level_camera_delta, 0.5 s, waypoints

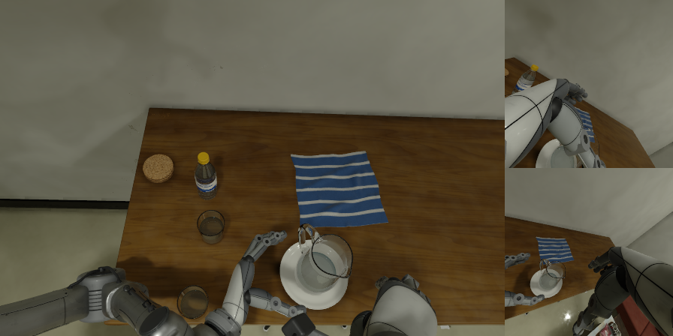R 180 480 55, 0 100 0, 70 0 71, 104, tips 9 -10 133, 25 112 135, 7 113 135, -11 113 131. L 112 625 158, 94 24 25, 25 1 -97, 104, tips 8 18 128, 25 -121 130, 6 -121 131, -11 -121 127. Camera 977, 5 85 52, 100 -6 0

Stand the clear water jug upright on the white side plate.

done
